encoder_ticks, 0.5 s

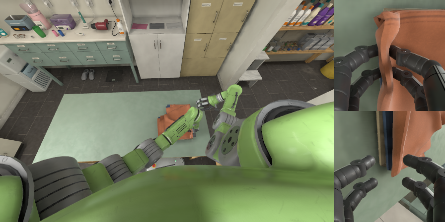R joints 42 12 36 33 83 -130 -74, 463 -353 105, 11 67 -73, 13 72 68, 37, tips 19 -26 147, 18 26 147, -18 26 147, -18 -26 147. L joints -60 15 21 53 153 101 109, 313 -244 60, -2 -12 -99, 17 98 -12, 3, tips 17 3 145, 18 -16 146, -18 -13 146, -18 7 146. Torso joints 843. Base. Head -12 63. Camera 95 -15 870, 44 -9 -89, -20 -98 0
2531,2183,2455,2418,2998,563,1205,37,19,-26,147,18,26,147,-18,26,147,-18,-26,147,1365,2215,2287,2656,3791,3197,3284,3,17,3,145,18,-16,146,-18,-13,146,-18,7,146,843,0,0,2048,1916,2764

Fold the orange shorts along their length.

2532,2186,2452,2415,2998,564,1204,37,19,-26,147,18,26,147,-18,27,147,-18,-26,147,1361,2221,2282,2651,3790,3188,3293,8,18,23,145,18,-22,145,-18,-22,145,-18,21,145,843,0,0,2048,1916,2764
